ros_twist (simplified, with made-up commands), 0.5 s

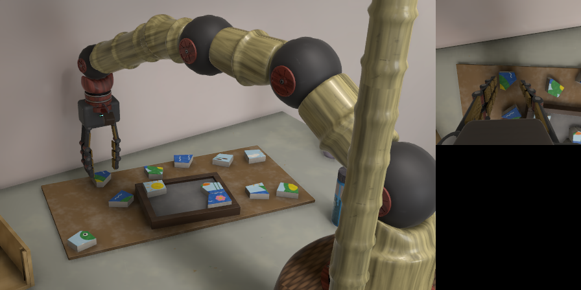R 847 8 63, 1 0 -100, -23 -97 0, 56. Camera -342 728 851, 64 -61 -47, -67 -74 4

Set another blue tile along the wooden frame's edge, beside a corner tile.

twist: {linear: {x: 0.001, y: 0.000, z: -0.024}, angular: {x: 0.00, y: 0.00, z: 0.00}}
gripper: {position: 0.056}
